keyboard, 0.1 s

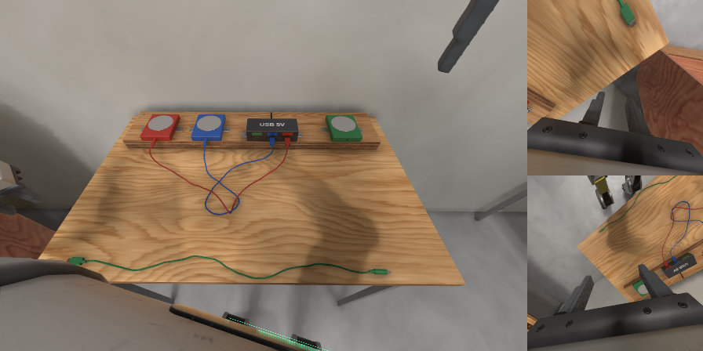R 228 84 199, 4 100 3, -91 3 42, 80. L -519 379 219, -17 96 24, -81 0 -59, 37. Base. Head 15 52. Camera 508, 0 79 62, 100 0 0

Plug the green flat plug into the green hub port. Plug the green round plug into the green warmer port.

R> d2 f23 s6 i1 e4 l1 x10 L> d5 f3 s6 q3
